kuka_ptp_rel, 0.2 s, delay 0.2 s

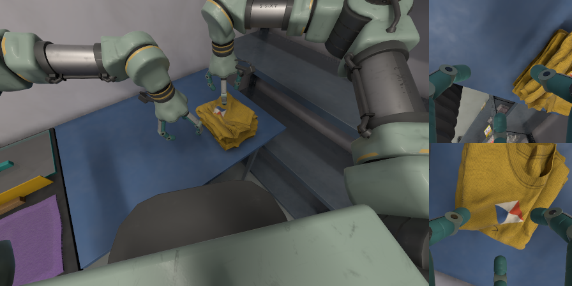R joints 107 25 -104 87 -116 106 100, 564 -148 192, 9 -11 -99, -27 96 -13, 80, tips 0 -49 147, 41 24 147, -42 24 147. L joints 103 23 -98 113 -110 85 60, 444 13 164, 9 -19 -98, 99 -8 10, 80, tips 0 48 147, 41 -24 147, -42 -25 147. Torso joints 326. Base. Head -12 54. Camera 98 -15 551, 57 -12 -82, -20 -98 0

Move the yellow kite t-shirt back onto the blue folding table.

R: PTP_REL {A1 0.08, A2 0.95, A3 0.04, A4 -2.28, A5 0.52, A6 -0.09, A7 -1.54}
R: GRIP(80.9)
L: GRIP(81.0)
